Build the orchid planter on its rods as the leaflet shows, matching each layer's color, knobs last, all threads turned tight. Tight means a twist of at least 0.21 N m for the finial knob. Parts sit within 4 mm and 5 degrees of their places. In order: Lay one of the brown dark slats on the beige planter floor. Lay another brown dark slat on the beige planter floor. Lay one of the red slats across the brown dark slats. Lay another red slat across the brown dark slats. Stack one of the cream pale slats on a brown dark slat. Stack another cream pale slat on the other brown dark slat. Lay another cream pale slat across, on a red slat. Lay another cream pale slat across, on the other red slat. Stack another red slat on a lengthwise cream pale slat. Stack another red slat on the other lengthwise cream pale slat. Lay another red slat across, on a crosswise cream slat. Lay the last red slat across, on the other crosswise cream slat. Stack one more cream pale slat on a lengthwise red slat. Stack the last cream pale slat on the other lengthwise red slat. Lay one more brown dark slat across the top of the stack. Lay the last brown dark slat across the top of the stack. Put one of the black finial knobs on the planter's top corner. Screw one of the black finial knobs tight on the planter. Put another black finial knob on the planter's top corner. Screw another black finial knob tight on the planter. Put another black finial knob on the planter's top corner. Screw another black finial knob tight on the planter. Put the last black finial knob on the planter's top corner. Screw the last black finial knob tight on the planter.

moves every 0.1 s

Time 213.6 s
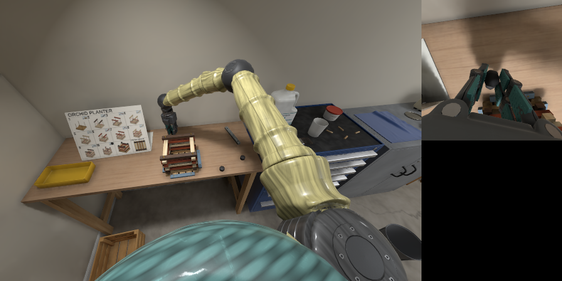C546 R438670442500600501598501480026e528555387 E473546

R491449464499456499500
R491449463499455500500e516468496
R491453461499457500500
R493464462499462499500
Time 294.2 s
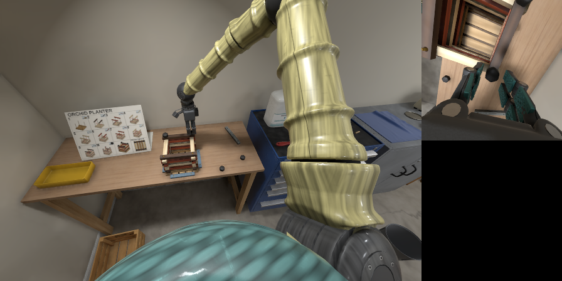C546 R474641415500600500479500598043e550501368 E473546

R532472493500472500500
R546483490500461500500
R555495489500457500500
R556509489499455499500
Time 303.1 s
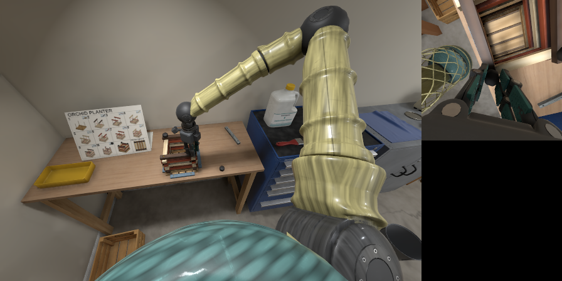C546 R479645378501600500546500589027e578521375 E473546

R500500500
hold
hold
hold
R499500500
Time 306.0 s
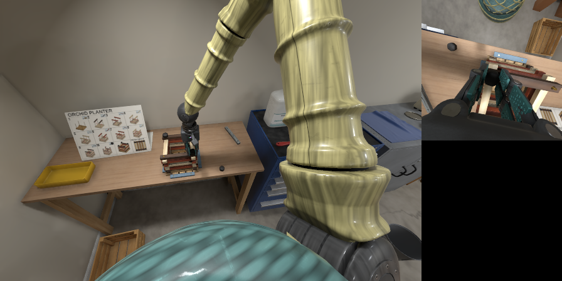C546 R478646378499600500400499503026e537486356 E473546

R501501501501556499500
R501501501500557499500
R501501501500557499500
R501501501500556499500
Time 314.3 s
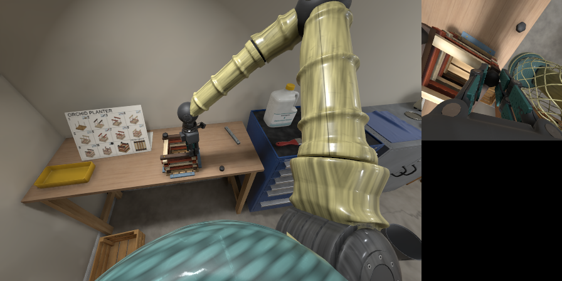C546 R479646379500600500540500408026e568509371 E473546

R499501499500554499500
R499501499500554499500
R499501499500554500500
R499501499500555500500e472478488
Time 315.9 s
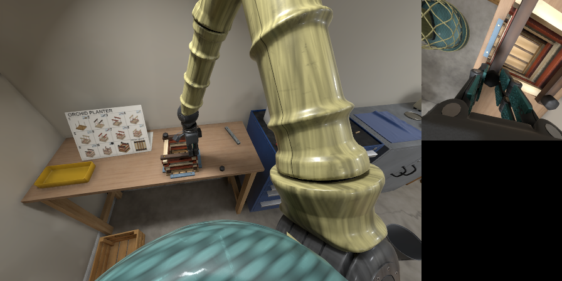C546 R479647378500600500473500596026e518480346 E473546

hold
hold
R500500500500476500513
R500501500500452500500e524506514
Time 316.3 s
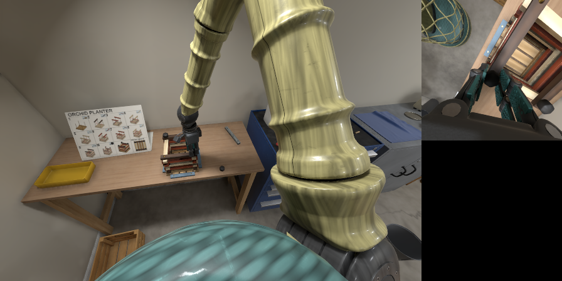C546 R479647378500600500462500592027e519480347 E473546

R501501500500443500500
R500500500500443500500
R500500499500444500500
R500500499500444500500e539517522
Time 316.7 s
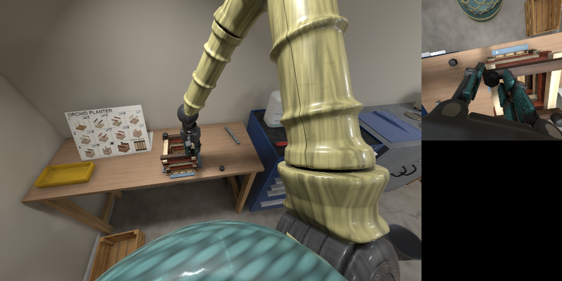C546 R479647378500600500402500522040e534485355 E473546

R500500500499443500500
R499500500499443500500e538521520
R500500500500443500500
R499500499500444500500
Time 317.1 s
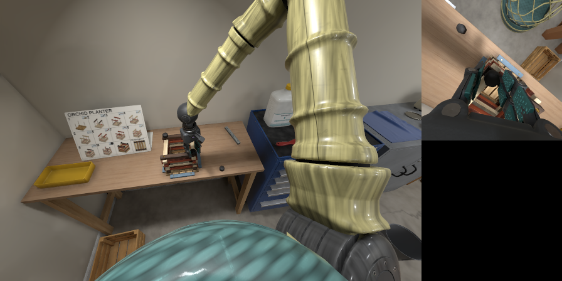C546 R479647378500600500420500440040e550493363 E473546

R499500499500445500500
R500500500500446500500e526521513
R500500500499446500500
R499500500499446500500e520519510
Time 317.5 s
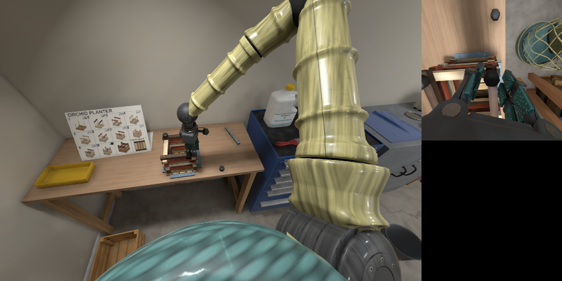C546 R479647379500600500489500401040e562503369 E473546

R499500500500446501500
R499500499500446501500
R500500499500447500500
R500500500500448500500
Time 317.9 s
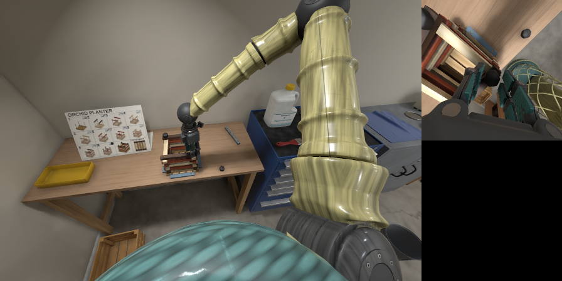C546 R479647379500600500556500417040e570511372 E473546

R500500500500448500500e510512504
R500500500500449500500
R499499500500449500500
R499500500500449500500
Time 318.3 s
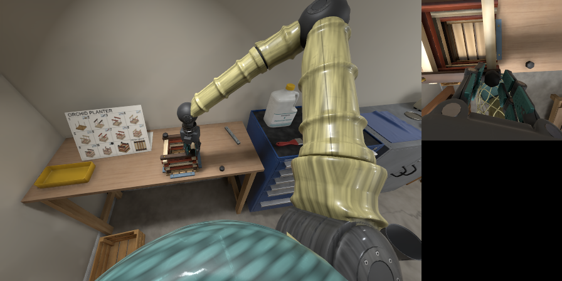C546 R479646379500600500599500490040e574516374 E473546

R500500500500448500500
R500500500500449500500
R500500499500449500500
R500500499500448500500
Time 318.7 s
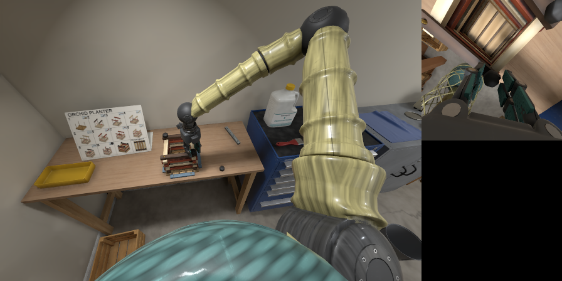C546 R479647379500600500578500563040e578522375 E473546

R499500500500450500460
R499500500500465500500
R500500500500484500500
hold
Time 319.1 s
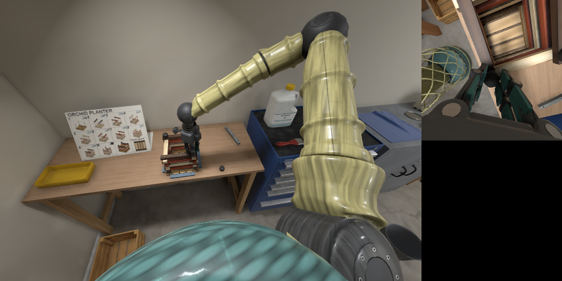C546 R479647379500600500545500589027e580524376 E473546

R500500500500501500500
R500500500500516500500
R500501500500537499500
R500501500500549499500
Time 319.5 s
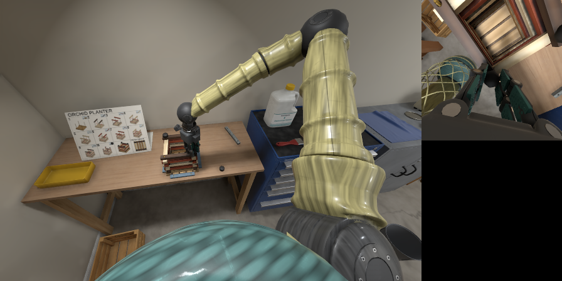C546 R479647379500600500574500568027e579523376 E473546

R500501499500552500500
R500502499501552500500
R500502499500551499500
R499502499500551499500
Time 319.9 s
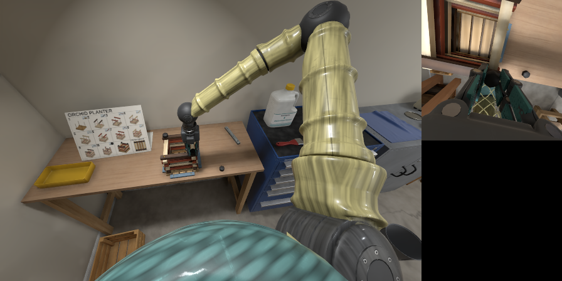C546 R479647379500600500600500497027e576519375 E473546

R499502498500552499500
R499502498500552499500e486486496
R499502498500552499500
R499502498499552500500
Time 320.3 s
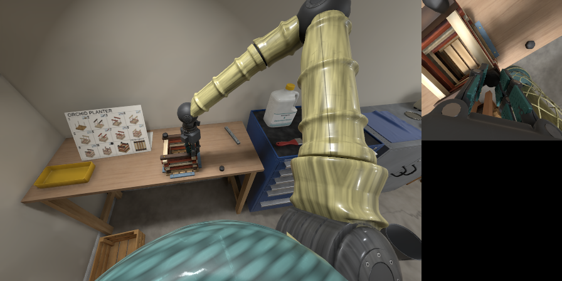C546 R479647379500600500569500427027e572513373 E473546

R499502499499551500500
R499502499500552500500
R499502499500552499500e480482493
R498502499500553499500
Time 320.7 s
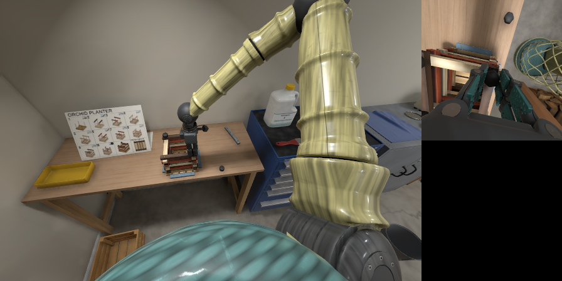C546 R479647379500600500498500400026e566507370 E473546

R498502499500554499500
R499501499500554500500
R499501499500554500500
R499501499500556500500e468477486
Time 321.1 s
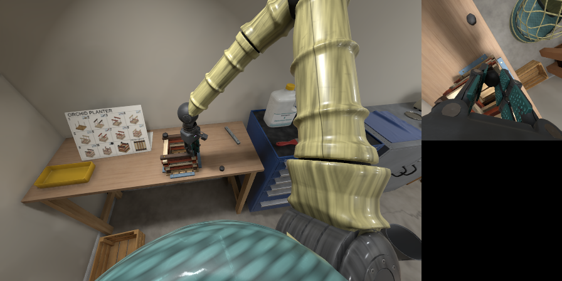C546 R479647379499600500426499433026e557499366 E473546

R499501499500557499500
R499501499500557499500
R499501499501557499500
R499501500501557499500
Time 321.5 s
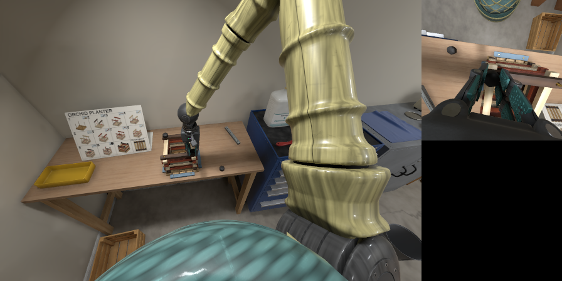C546 R478647378499600500401499512026e543489359 E473546

R499501500500557499500
R500501500500557499500e456483478
R500501500500557499500
R500501500501556499500
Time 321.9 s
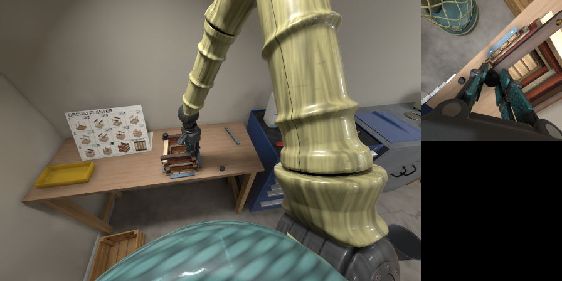C546 R479647378499600500435500576026e527483351 E473546

R500501500501548499500
R500501500500526499500
R500501500500508499500
hold
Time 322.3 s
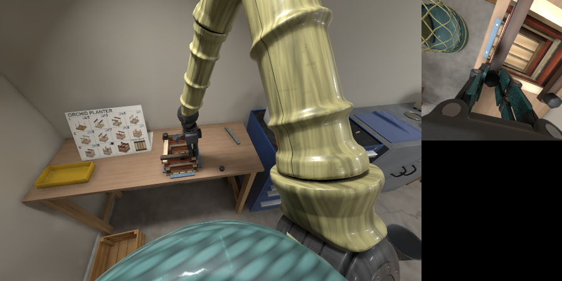C546 R479647378500600500475500597026e518480346 E473546

hold
R500500500500500500500
hold
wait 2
R500500500500475499514
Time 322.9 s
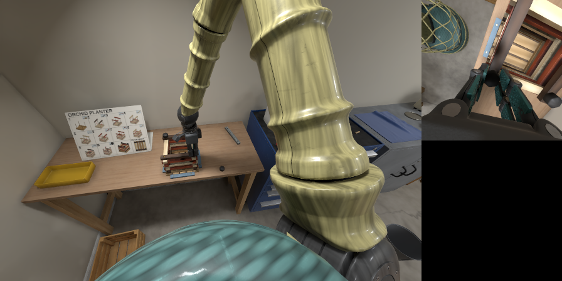C546 R479647378500600500476500597026e518480346 E473546

R500501500500451499500
R500501500499442500500
R500500500499443500500e539513521
R500500500500443500500
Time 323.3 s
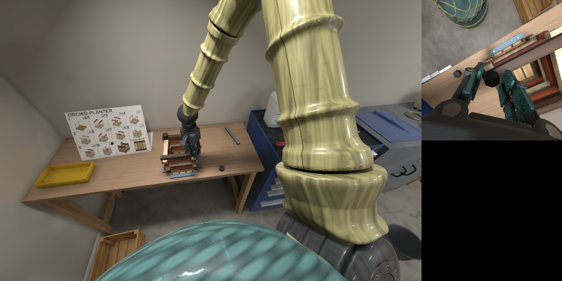C546 R479647378500600500414500551040e532485354 E473546

R499500499500443500500
R499500499499443501500e540521521
R500500500499444501500
R500500500500444500500
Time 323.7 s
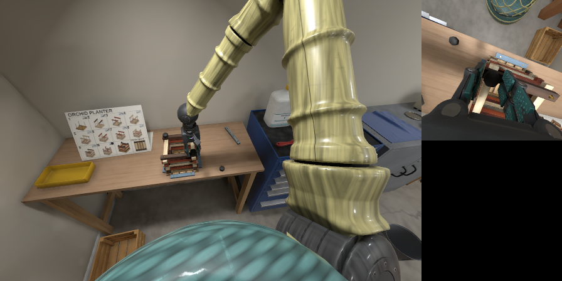C546 R479647379500600500405500469040e549493362 E473546

R499500499500444500500
R499500499500444500500e528522514
R500500499500445500500
R500500500499446500500
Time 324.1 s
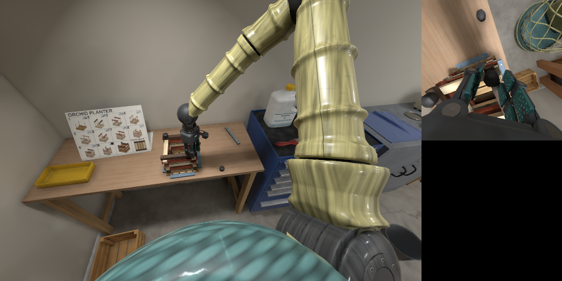C546 R479647379500600500450500413040e561503368 E473546

R500501500499446500500e519519509
R499500500500447501500
R499500499500448501500
R499500499500448500500
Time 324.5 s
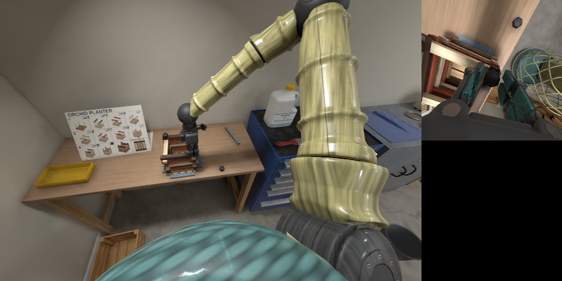C546 R479647379500600500538500407040e569511372 E473546

R500500500500449500500
R500500500500448500500
R500500500500448500500
R500500500500448500500
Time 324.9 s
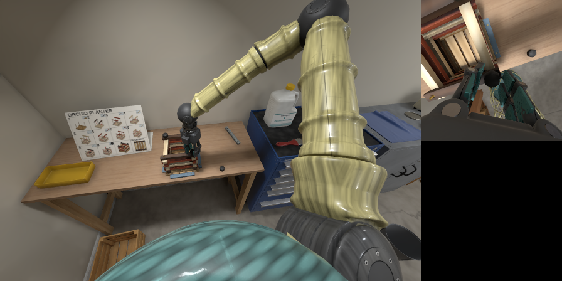C546 R479647379500600500592500460040e574517374 E473546

R499500500500449500500
R499499500500448500500
R500500500500448500500
R500500500500449500500
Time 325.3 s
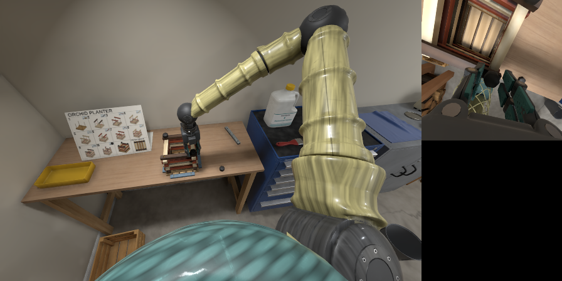C546 R479647379500600500596500527040e578522375 E473546

R500500499500448500500
R499499499500448500460
R500500500500462500500
R500500500500483500500
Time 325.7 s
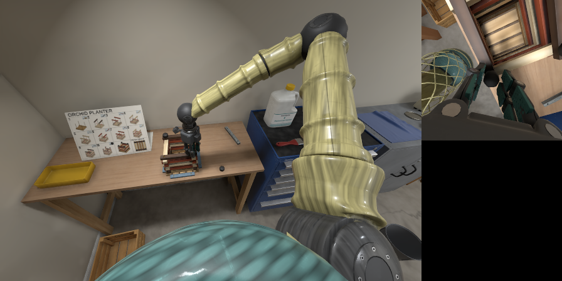C546 R479647379500600500552500585036e580525376 E473546

hold
hold
R500500500500514500500
R500500500500535500500
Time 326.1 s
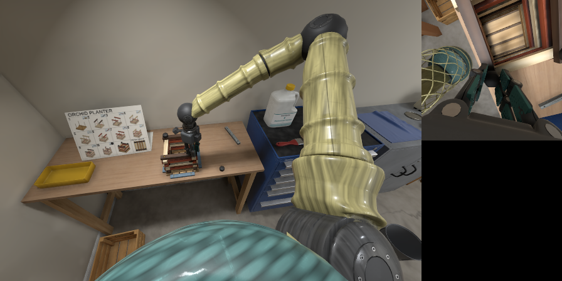C546 R479647379500600500552500586027e580525376 E473546

R499501500500548500500
R499501499500552500500
R499501499500552500500e490488497
R499501499500551499500
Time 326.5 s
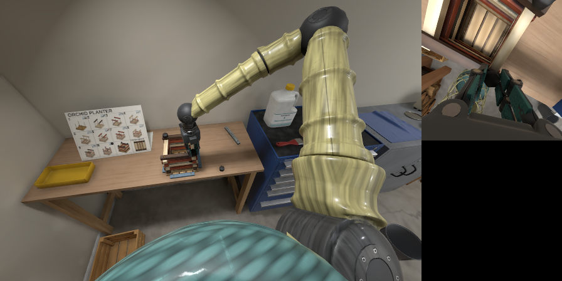C546 R479647379500600500596500528027e577521375 E473546

R499502499500551499500
R499501499500552500500
R499501499500552500500
R499501499500551500500
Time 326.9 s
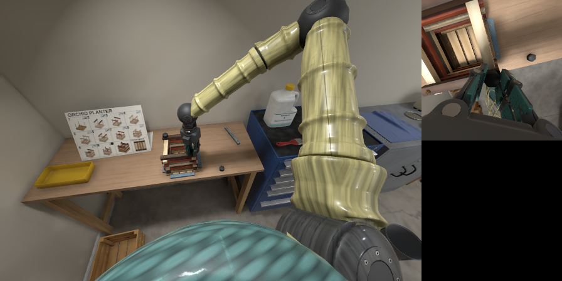C546 R479647379500600500592500461027e573516374 E473546

R499501499500551500500
R499501499500552500500
R499501498500552500500
R498501498500553499500
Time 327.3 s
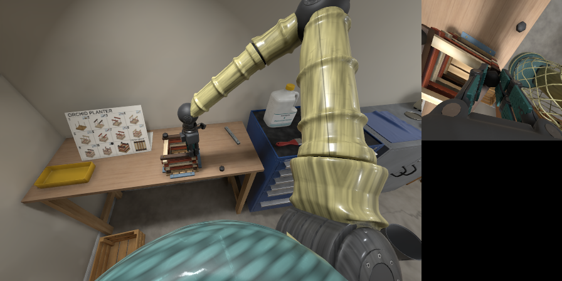C546 R479647379500600500530500405027e569511372 E473546

R498501499500553499500e480482493
R499501499500553500500
R499501499500554500500
R499501499500555500500
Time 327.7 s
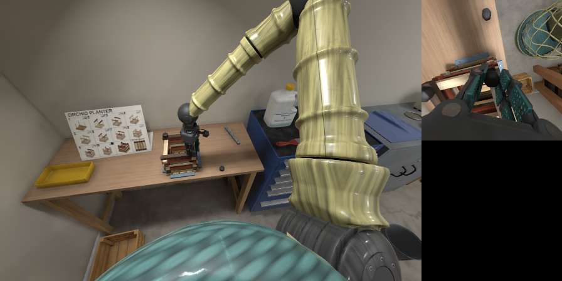C546 R479647379500600500461500408027e562503369 E473546

R499501499500555500500e471478488
R499501499500556499500
R499501499500557499500
R499501499501557499500
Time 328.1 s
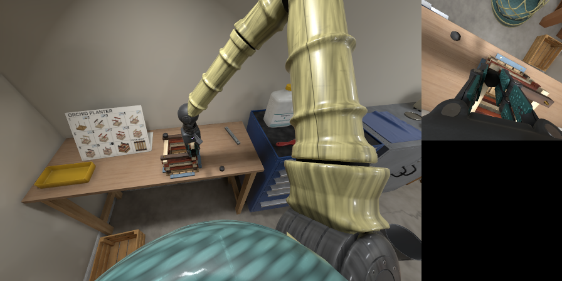C546 R479648379499600500406499467027e550494363 E473546

R500501499501557499500
R500501500500557499500e457479478
R500501500500557499500
R500501500501556499500
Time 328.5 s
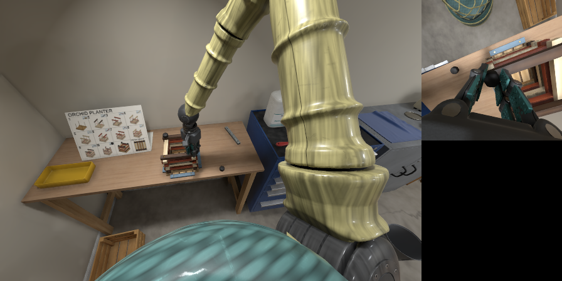C546 R479647378499600500413499550027e534485355 E473546

R500501500501556499500
R500501500500550499500
R500501500500528499500
R500501500500509499500
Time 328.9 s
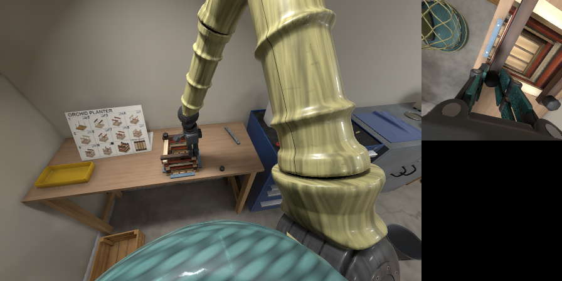C546 R479648378499600500473500596027e521481348 E473546

R500501500500501499500
hold
R500500500500500500500
hold
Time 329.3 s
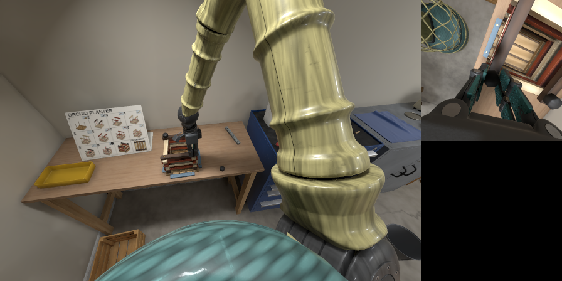C546 R479648378499600500475500597027e521481348 E473546

hold
hold
R500500500500500500500
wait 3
R500500500500475499513
R500501500500451499500
R500501500499444500500
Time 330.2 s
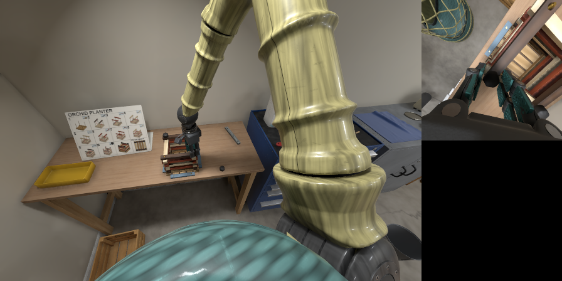C546 R479648378500600500442500582040e527483351 E473546

R500500500499444500500e539515521
R500500500500443500500
R499500499500443500500
R499500499500444500500e538521519
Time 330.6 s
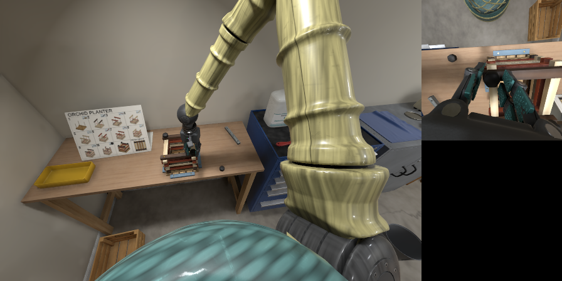C546 R479648378500600500401500510040e544490360 E473546

R500500500499444501500e535521517
R500501500499444500500
R500500500500444500500
R500500499500444500500
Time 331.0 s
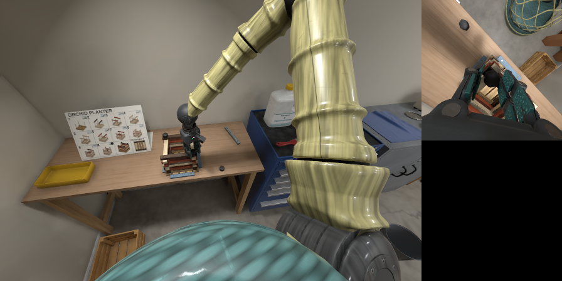C546 R479648379500600500427500432040e557500367 E473546

R500499499500446500500
R500500500499446500500e519518509
R499500500499446500500
R499500500500447501500
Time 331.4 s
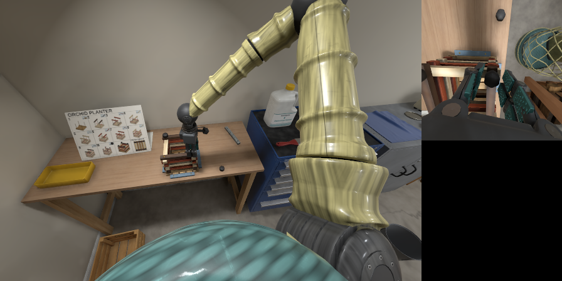C546 R479647379500600500499500400040e566508371 E473546

R500500499500448501500
R500500500500448500500
R500500500500448500500
R499500500500449500500
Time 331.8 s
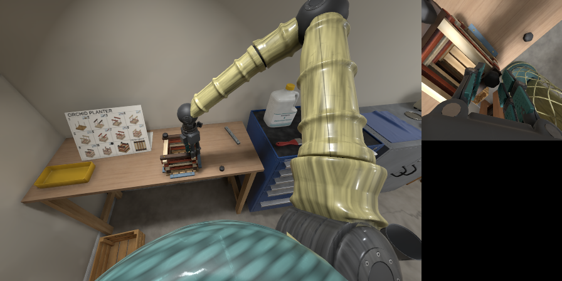C546 R479647379500600500570500428040e573515373 E473546

R499500499500449500500
R500500500500449500500
R500500500500448500500
R500500500500448500500
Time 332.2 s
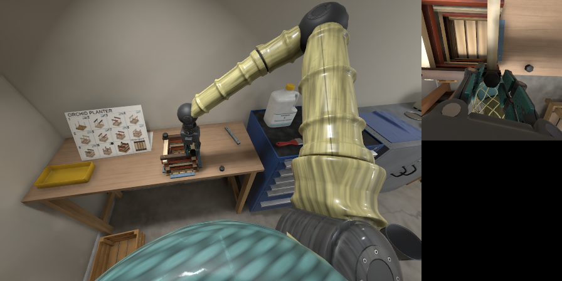C546 R479647379500600500599500488040e577520375 E473546

R499500500500449500500
R499500500500449500500
R500500499500449500500
R500499499500449500460
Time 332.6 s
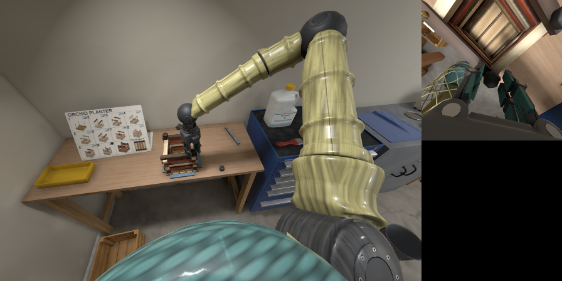C546 R479647379500600500573500569040e579524376 E473546

R500499500500462500500
R499500500500483500500
hold
hold
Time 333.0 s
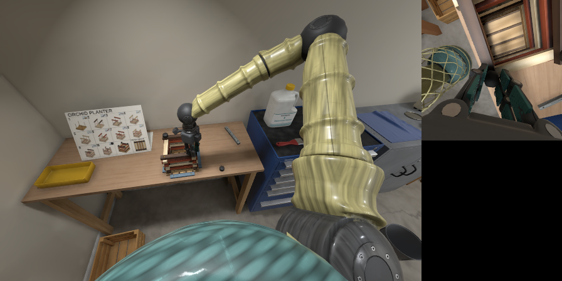C546 R479647379500600500545500589027e580526377 E473546

R500501500500514500500e487480495
R500501500500535500500e480473493
R500501500500548499500
R500502500500553499500
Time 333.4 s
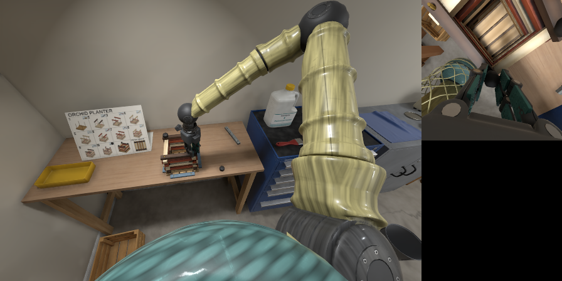C546 R479647379500600500578500562027e576519375 E473546

R500502500500553499500
R500502499500553499500
R500502499500553499500
R500502499500553499500e484484495
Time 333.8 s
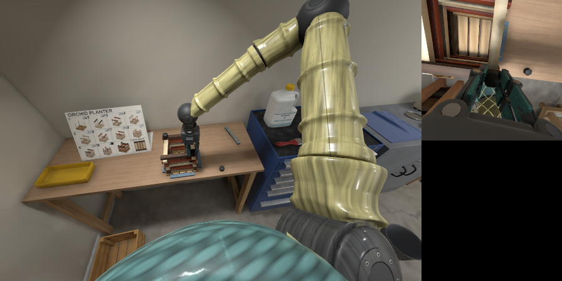C546 R479647379500600500599500488027e572514373 E473546

R499502499500553499500
R499502499500553499500
R499502499500553499500
R499502499500554500500e479481491
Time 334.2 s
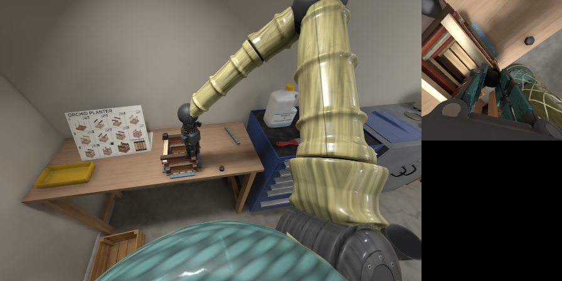C546 R479648379500600500562500421027e565507371 E473546

R499502499500554500500
R499502499500552499500e485489494
R499502499500549499500
R499502499500550500500
